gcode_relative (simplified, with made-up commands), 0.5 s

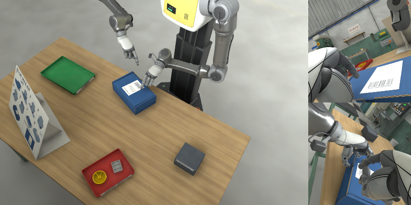R 370 -145 955, 4 10 -99, 33 94 11, 0, tips 27 85 101, 31 118 131, 6 44 71, -11 40 63. L 430 26 880, 62 -1 -79, -75 -31 -58, 44, tips 12 -10 131, 17 -92 132, 7 -48 80, -11 -43 71. Base. Camera 1149 687 2052, -46 -37 -81, -66 75 4

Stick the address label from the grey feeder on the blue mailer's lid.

T2 G91 G1 X28.8 Y-5.3 Z0.5 A0.0 B0.0 C0.0 S43.3
